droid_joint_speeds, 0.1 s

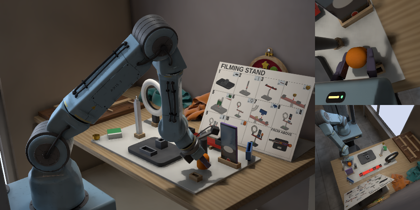R joints 35 44 26 132 35 -37 156, 531 -118 48, 56 -14 -82, -25 -97 -1, 40. Torso joints 525. Base. Camera -407 -1090 738, 58 74 -33, 77 -63 -7

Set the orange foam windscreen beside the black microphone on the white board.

[0.01, 0.16, 0.00, -0.03, -0.03, -0.13, 0.04, 0.57, -0.001, 0.000, 0.000, 0.00]
